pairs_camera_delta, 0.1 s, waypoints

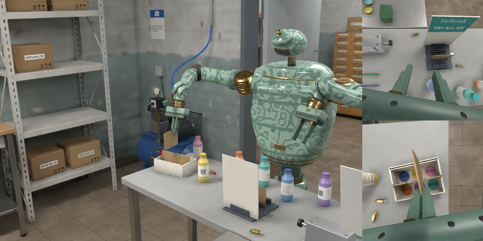R -35 56 1994, -16 99 -1, -82 -13 56, 2. L 438 67 1494, -45 89 -2, -46 -21 86, 40. Base. Camera 765, -3 -96 -26

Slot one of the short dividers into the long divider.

R: position x=+0 y=+13 z=+4 rotation rx=+0.4 ry=+0.6 rz=+0.2 grip=-2 | L: position x=+0 y=+1 z=+0 rotation rx=+0.5 ry=+0.7 rz=+0.1 | base forward=+0 left=+0 turn_left=+0.0
